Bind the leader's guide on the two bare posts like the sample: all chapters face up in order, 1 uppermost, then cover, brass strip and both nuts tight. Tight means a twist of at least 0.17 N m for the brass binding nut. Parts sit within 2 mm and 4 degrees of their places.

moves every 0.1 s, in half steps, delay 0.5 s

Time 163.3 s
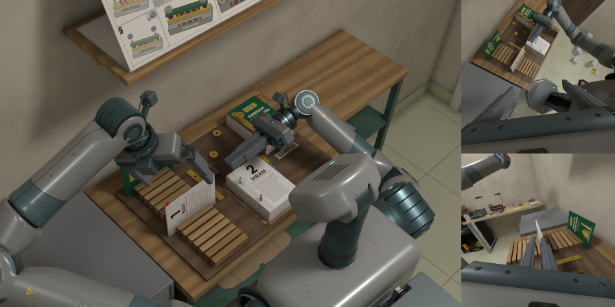C548 R512844549427531440447530580013e626855544 L485779481536589526593468482128e409755406

hold
R501498498500500500500
R498500493e489506494
R483514477
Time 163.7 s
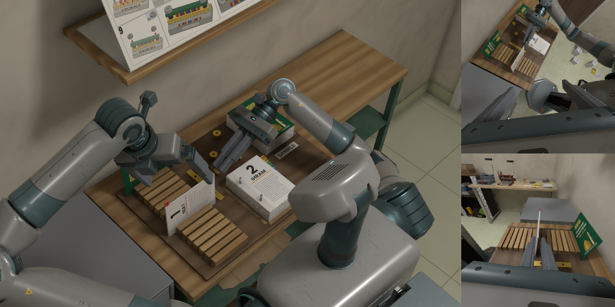C548 R506848548440549437431509572013e614850552 L485779481536589526593467482128e409755406

R469528459502500501500
R462536451
R465530456
R476518472
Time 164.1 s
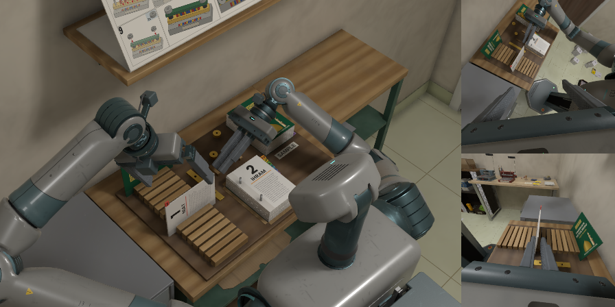C548 R506848548440550437431508572013e613850552 L485779481536589526593467482128e409755406

R489508484500500500487
hold
hold
hold
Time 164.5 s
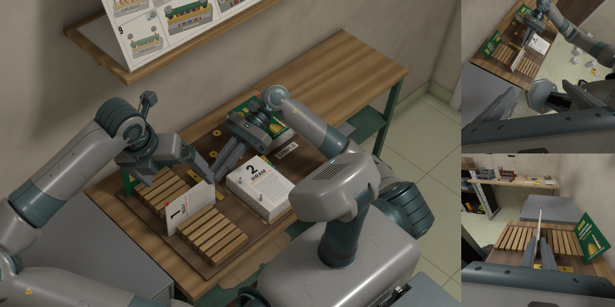C548 R502852543440550437431507572013e611853549 L485779481536589526593467482128e409755406

hold
R502496497503500502500
R505488496506500505500
R505468496
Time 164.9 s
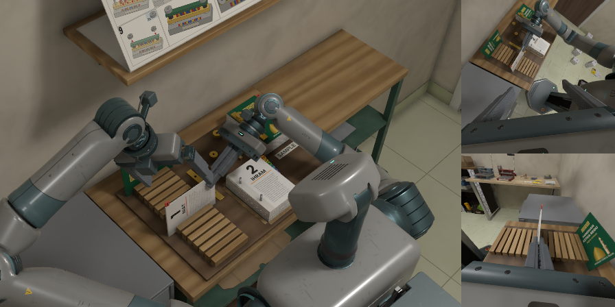C548 R499854540440550437431507572002e609855548 L485779481536589526593467482128e409755406

R503442500502500504500
R499408502493500510500
R496380505484500518500
R496358509475502526500e473490512
R500352513467504530500e474498505
